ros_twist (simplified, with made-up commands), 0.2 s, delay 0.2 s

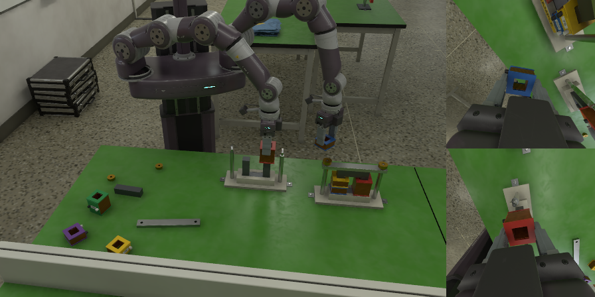R 347 243 168, 0 0 -100, 95 -31 0, 54. L 308 483 145, 0 1 -100, 46 -89 -1, 54. Base. Camera 1422 -86 948, -81 13 -58, 17 98 -2

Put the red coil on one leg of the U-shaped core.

right_twist: {linear: {x: 0.003, y: -0.002, z: -0.024}, angular: {x: 0.00, y: 0.00, z: 0.00}}
right_gripper: {position: 0.043}
left_twist: {linear: {x: 0.000, y: 0.000, z: 0.000}, angular: {x: 0.00, y: 0.00, z: 0.00}}
left_gripper: {position: 0.044}
cmd_vel: {linear: {x: 0.000, y: 0.000}, angular: {z: 0.00}}
